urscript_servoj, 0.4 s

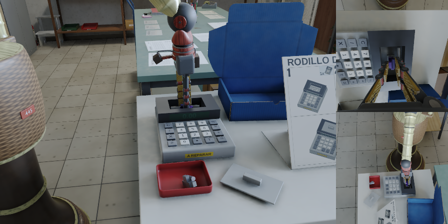R joints -12 37 38 62 9 40 -17, 698 176 81, 2 11 -99, -39 92 9, 20. Torso joints 315. Camera 880 -623 489, -26 84 -48, 96 28 -2
servoj([-0.2170, 0.6513, 0.6664, 1.0877, 0.1566, 0.6920, -0.3035])
rq_move(217)
set_torso([0.315])

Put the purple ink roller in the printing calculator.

servoj([-0.2130, 0.6659, 0.6559, 1.0782, 0.1464, 0.7238, -0.2959])
rq_move(255)
